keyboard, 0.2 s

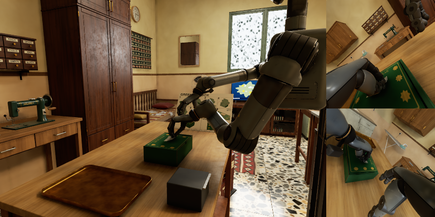R 153 234 1219, -2 100 -1, -95 -2 -31, 85, tips 17 -4 124, 28 98 125, 6 98 125, -17 98 121. L 55 302 1048, -33 94 6, 92 34 -21, 0, tips 17 -43 123, 24 -53 124, 6 -55 125, -13 -50 121. Camera 400, 0 15 99, 100 1 0

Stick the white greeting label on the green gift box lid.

R> x1 L> d1 f3 w2 k1 l5
